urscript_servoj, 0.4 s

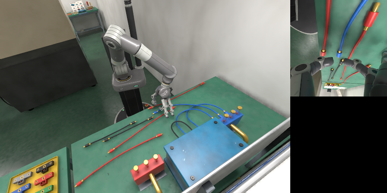R joints -2 33 55 123 -79 80 42, 402 222 52, 21 -40 -89, 88 47 0, 26, tips 0 -26 158, 30 124 157, 0 24 160, -30 125 157. Torso joints 682. Base. Camera 1047 119 811, -72 3 -70, 16 98 -12
servoj([-0.0419, 0.5753, 0.9658, 2.1493, -1.3711, 1.3998, 0.7376])
rq_move(211)
set_thumb([0.000, -0.026, 0.158])
set_index([0.030, 0.124, 0.157])
set_middle([0.000, 0.024, 0.160])
set_ring([-0.030, 0.125, 0.157])
set_torso([0.682])
set_base([0.000, 0.000, 0.0000])

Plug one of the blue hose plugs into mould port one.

servoj([-0.0558, 0.6495, 0.9026, 2.1418, -1.4179, 1.3720, 0.8227])
set_middle([0.000, 0.023, 0.160])
set_ring([-0.030, 0.124, 0.157])
set_base([0.000, 0.000, 0.0001])
